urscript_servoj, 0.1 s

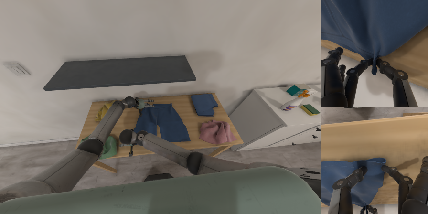R joints 20 -5 -60 82 -19 -88 -10, 424 138 18, 27 0 -96, 1 100 0, 32, tips 0 -26 145, 23 102 129, 0 24 147, -23 102 129. L joints 34 9 -26 58 -37 -41 -28, 719 68 40, 48 -34 -81, 7 93 -35, 0, tips 0 11 145, 23 -78 145, 0 -6 148, -23 -79 145. Torso joints 829. Base. Head -6 52. Camera 129 -7 769, 61 -6 -79, -10 -99 0
servoj([0.3410, -0.0794, -1.0545, 1.4331, -0.3402, -1.5339, -0.1698]) # right
rq_move(190) # right
set_thumb([0.000, -0.026, 0.145]) # right
set_index([0.023, 0.102, 0.129]) # right
set_middle([0.000, 0.024, 0.147]) # right
set_ring([-0.023, 0.102, 0.129]) # right
servoj([0.5979, 0.1544, -0.4542, 1.0093, -0.6480, -0.7130, -0.4843]) # left
rq_move(255) # left
set_thumb([0.000, 0.011, 0.145]) # left
set_index([0.023, -0.078, 0.145]) # left
set_middle([0.000, -0.006, 0.148]) # left
set_ring([-0.023, -0.079, 0.145]) # left
set_torso([0.829])
set_base([0.000, 0.000, 0.0000])
set_head([-0.1049, 0.9077])

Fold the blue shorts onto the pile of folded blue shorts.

servoj([0.3426, -0.0795, -1.0550, 1.4226, -0.3393, -1.5259, -0.1701]) # right
rq_move(196) # right
set_thumb([0.000, -0.023, 0.145]) # right
set_middle([0.000, 0.021, 0.146]) # right
servoj([0.6002, 0.1534, -0.4540, 1.0050, -0.6478, -0.7118, -0.4852]) # left
set_thumb([0.000, -0.016, 0.129]) # left
set_middle([0.000, 0.035, 0.119]) # left
set_head([-0.1034, 0.9059])
